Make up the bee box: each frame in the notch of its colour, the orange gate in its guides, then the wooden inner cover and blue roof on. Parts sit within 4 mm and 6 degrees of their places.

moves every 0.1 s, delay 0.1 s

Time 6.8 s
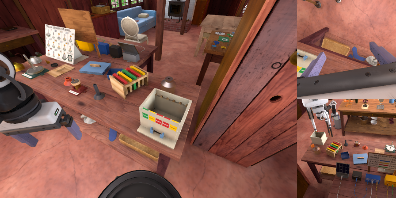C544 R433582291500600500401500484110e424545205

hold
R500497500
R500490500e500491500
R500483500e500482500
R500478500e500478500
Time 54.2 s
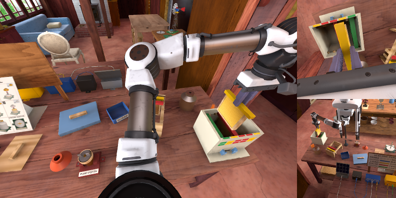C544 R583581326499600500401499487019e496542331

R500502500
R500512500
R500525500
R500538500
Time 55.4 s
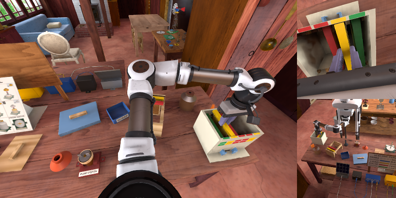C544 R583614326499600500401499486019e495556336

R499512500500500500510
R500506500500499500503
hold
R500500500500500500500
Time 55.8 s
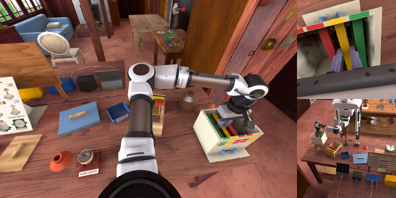C544 R583619326499600500401499486019e495560337

hold
R500500500
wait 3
R500479500e500487497
R497460501500499500500e497479495
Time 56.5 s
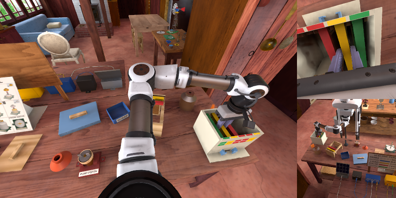C544 R583618325499600499401499486022e495560337

R484459508500495500500e483480494
R470470516500490500503e469485493
R461481521500485500500e461490492
R459490522500481500500e459494491
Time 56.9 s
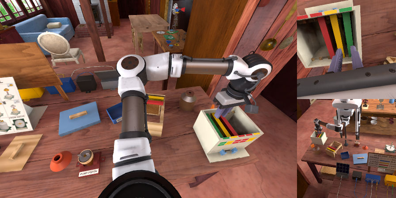C544 R574602330500600500403500476022e488551334

R458495522500480500500e461497490
R458498522500480501500e461497488
R458500522500481501500
R458500522500481500500
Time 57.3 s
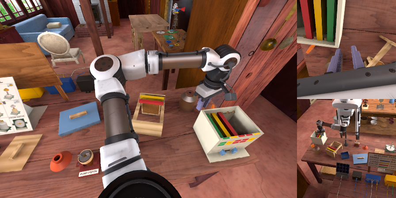C544 R556600340500600500415500448025e470550330

R458500522500480500500
R458500522500480500500
R459500522500480500500e471498483
R459500523500480500500e473497482
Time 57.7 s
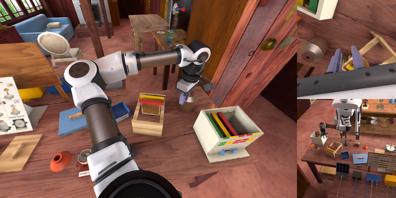C544 R538600350500600500434500425025e455551324

R458501523500481501500e476499483
R458503522500481501500e478501484
R458506522500480500500e479502484
R459509521500481500500
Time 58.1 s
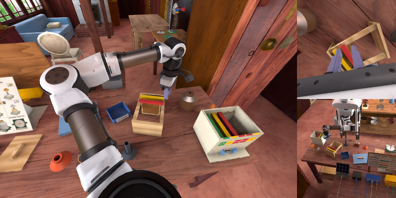C544 R520601359500600499458499409025e444550317

R464516519500482500500
R470522516500484500500
R482521510500491501500
R492516504500496501500
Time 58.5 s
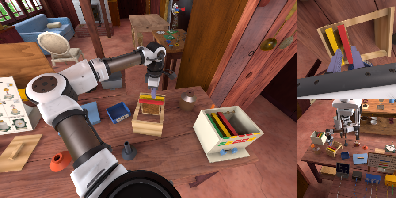C544 R506609367500600499482499402025e436554312

R498508501
hold
hold
R501512500e499502500
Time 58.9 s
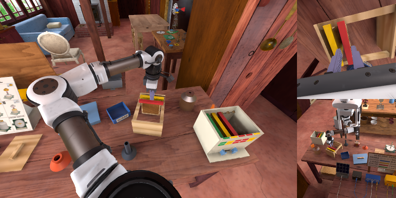C544 R505612368500600499484499401025e435556312

R501523500
R500524500
R500519500
R500510500
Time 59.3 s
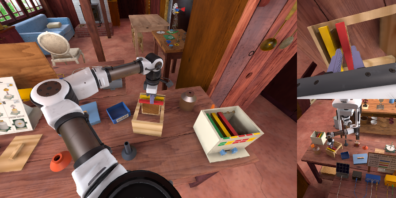C544 R505620368500600499484499401025e435558312

R500503500
hold
R500500500500500500494
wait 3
R500500500500500500494
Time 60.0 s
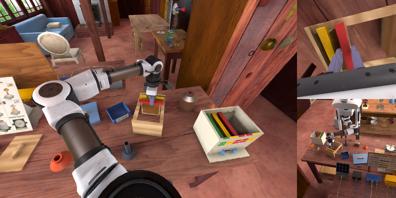C544 R505622368500600499484499401019e435560313

hold
R500500500500500500494
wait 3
R500488500
R500475500
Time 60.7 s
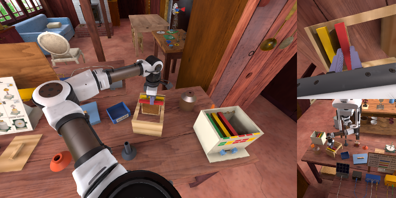C544 R505622368500600499484499401018e435560313

R500460500e503480496
R501450500e505474495
R501444500e506474495
R503445498500501500500e508475496
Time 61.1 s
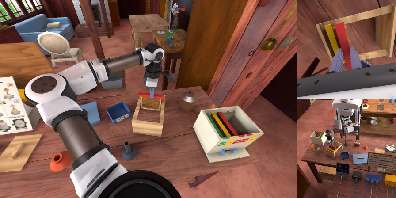C544 R505606368500600499484499401018e436552311

R515452494500505500500e513478501
R530461488500510500500e518481506
R541474484500515500500e522487512
R546485481500518500500e524493515
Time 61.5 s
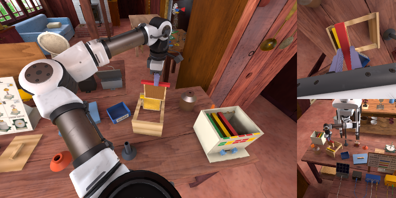C544 R511585365500600499477499403018e442543311

R548493480500519500500e526496517
R549497480500520500500e527498518
R549499480500520500500e529499518
R549500480500519499500e532499517
